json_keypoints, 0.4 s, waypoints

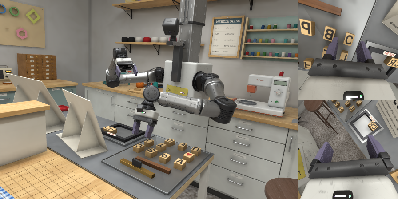R 471 -36 307, 11 77 -63, 98 -20 -8, 94. L 616 329 84, 35 15 -92, 39 -92 0, 53. Base. Camera 1122 1004 409, -61 -77 -20, -79 61 6
{"right": {"points": [457.6, -128.1, 382.3, 415.1, -24.2, 311.3, 526.3, -47.5, 302.1]}, "left": {"points": [573.9, 311.3, 195.4, 630.2, 295.6, 84.5, 602.1, 362.6, 84.5]}, "base": [0.0, 0.0, 0.000]}

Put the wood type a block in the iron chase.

{"right": {"points": [457.6, -128.0, 382.3, 415.1, -24.1, 311.3, 526.3, -47.4, 302.1]}, "left": {"points": [567.5, 370.4, 190.4, 626.0, 404.1, 84.7, 561.9, 438.4, 85.2]}, "base": [0.1, -0.2, 0.000]}
